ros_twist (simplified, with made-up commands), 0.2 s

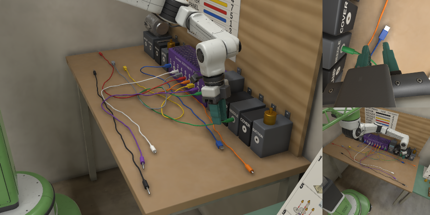R 681 -420 934, 11 -20 -97, -86 -52 1, 27. Base. Camera 121 -1336 1553, 32 82 -48, 93 -37 -2

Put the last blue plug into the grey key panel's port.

twist: {linear: {x: -0.016, y: -0.032, z: -0.024}, angular: {x: 0.01, y: -0.05, z: -0.69}}
gripper: {position: 0.027}
cmd_vel: {linear: {x: 0.000, y: 0.000}, angular: {z: 0.00}}
